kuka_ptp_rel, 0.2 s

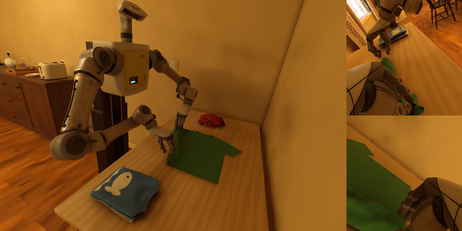R joints 18 45 -76 135 -23 -89 86, 426 -145 821, 23 0 -97, 97 -1 23, 23, tips 15 31 134, 25 70 135, 6 71 135, -11 71 131. L joints 21 57 -51 141 63 -62 -7, 359 132 837, -13 -1 -99, -14 99 1, 0, tips 19 -50 131, 27 -62 136, 5 -58 134, -12 -54 131. Torso joints 743. Base. Camera 715 -770 1313, -37 84 -39, 90 43 8

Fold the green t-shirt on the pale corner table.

R: PTP_REL {A1 0.30, A2 0.27, A3 0.79, A4 0.88, A5 2.39, A6 -0.43, A7 -0.41}
R: GRIP(28.8)
R: SET_thumb({thumb_x -0.3, thumb_y -1.4, thumb_z 0.0})
R: SET_index({index_x 0.0, index_y 1.4, index_z 0.0})
R: SET_middle({middle_x 0.0, middle_y 2.1, middle_z 0.0})
R: SET_ring({ring_x 0.0, ring_y 1.5, ring_z 0.0})
L: PTP_REL {A1 -4.12, A2 -0.68, A3 -1.43, A4 1.47, A5 -8.05, A6 0.46, A7 1.19}
